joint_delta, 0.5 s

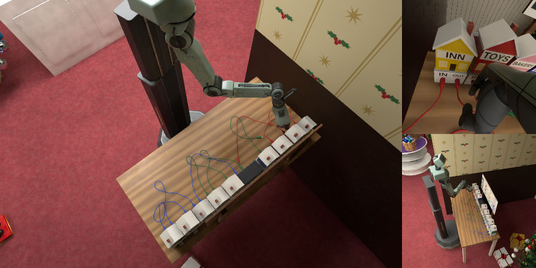R joints -32 14 81 -23 -77 80, 592 247 67, 0 28 -96, 74 -65 -18, 11, tips 23 35 129, 24 77 131, 8 53 89, -13 48 80. Torso joints 788. Base. Camera 636 -549 1485, -26 28 -92, 80 60 -4

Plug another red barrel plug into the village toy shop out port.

R493504492523585149499t500501500i499500500m500500500r500500500 B500500500
